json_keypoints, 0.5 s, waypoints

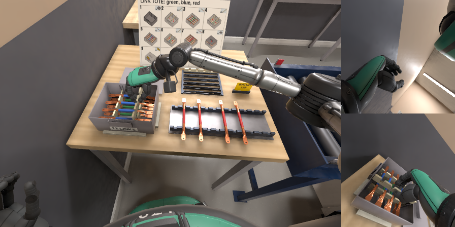R 478 37 96, 7 19 -98, 22 96 20, 2, tips 15 38 124, 24 54 125, 6 54 125, -10 43 56, -21 40 52. L 205 245 193, 65 -45 61, -16 -87 -46, 21, tips 15 -29 124, 21 -64 126, 4 -65 125, -12 -65 122, -28 -67 110. Base. Head -10 49. Camera 114 -13 482, 58 -11 -81, -17 -99 1
{"right": {"points": [469.6, 14.3, 213.0, 475.6, 26.8, 93.3, 480.3, 47.6, 97.7], "thumb": [15.0, 37.6, 124.0], "index": [23.7, 54.3, 125.0], "middle": [5.5, 54.4, 124.5], "ring": [-10.0, 43.3, 56.0], "little": [-21.0, 40.1, 52.0]}, "left": {"points": [127.2, 298.6, 119.0, 201.7, 227.0, 183.2, 208.4, 262.5, 202.1], "thumb": [15.1, -28.9, 124.3], "index": [21.0, -64.5, 125.6], "middle": [4.1, -65.0, 125.4], "ring": [-12.4, -65.3, 121.7], "little": [-27.8, -67.4, 109.6]}, "base": [0.0, 0.0, 0.000], "head": [-0.168, 0.850]}

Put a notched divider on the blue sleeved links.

{"right": {"points": [469.5, 14.3, 196.9, 475.7, 27.6, 77.4, 480.0, 46.7, 81.4], "thumb": [16.9, 51.0, 119.7], "index": [22.4, 48.7, 123.0], "middle": [5.4, 49.2, 122.2], "ring": [-10.2, 43.5, 55.5], "little": [-21.1, 40.8, 51.6]}, "left": {"points": [127.1, 298.6, 119.0, 201.7, 227.0, 183.2, 208.4, 262.6, 202.2], "thumb": [15.2, -29.0, 124.4], "little": [-27.8, -67.3, 109.6]}}
